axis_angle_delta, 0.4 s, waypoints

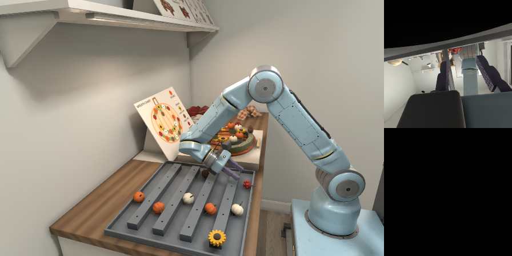R 388 67 920, -86 9 -50, -10 -99 0, 49. Base. Camera 291 802 1363, 30 -89 -34, -95 -31 -4

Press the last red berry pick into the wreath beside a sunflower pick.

position: -0.9 0.1 -1.0; rotation: 0.47 -0.33 -0.81 0.2; gripper: 3.8
base: 0.0 0.0 0.0
